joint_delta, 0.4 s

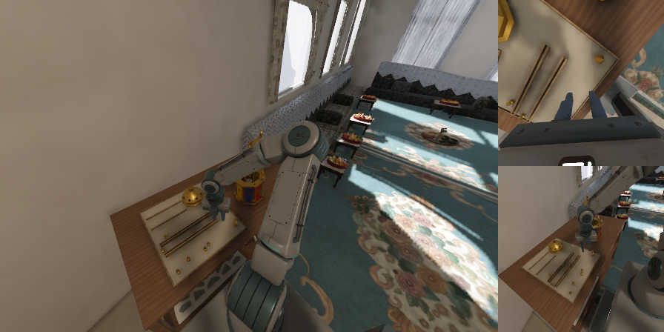R joints -104 -48 -107 133 -64 52 92, 405 -89 148, 0 0 -100, -78 -63 0, 30. Torso joints 531. Base. Camera -13 121 795, 58 -54 -61, -68 -74 1

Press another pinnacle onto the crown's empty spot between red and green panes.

R337472406544388433716500 B500500500
